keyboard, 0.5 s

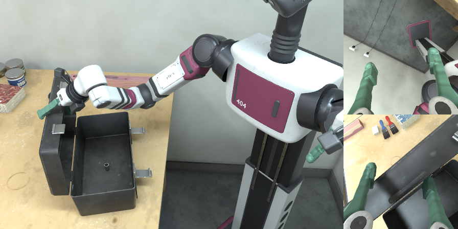R -374 666 800, -70 70 14, 58 43 69, 92. L 298 445 363, 0 100 0, -65 0 76, 100. Camera 985, 0 65 76, 100 0 0

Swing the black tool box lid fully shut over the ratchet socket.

R> d89 f8 w10 k5 e4 j11 x1 L> d1
